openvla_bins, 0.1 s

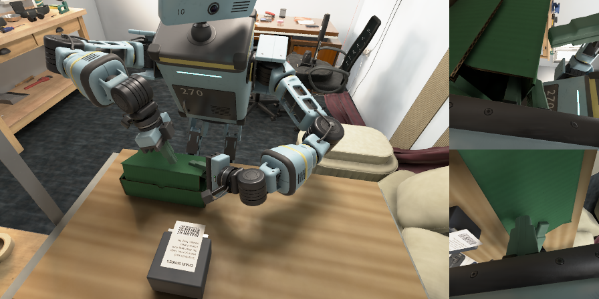R -149 28 663, 31 75 58, 18 -65 74, 0. L -93 51 700, -77 -20 60, -1 -95 -33, 9. Base. Camera 627, 3 -75 -66

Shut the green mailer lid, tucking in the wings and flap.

128 128 129 128 128 128 0 128 128 128 128 128 127 0 128 128 128
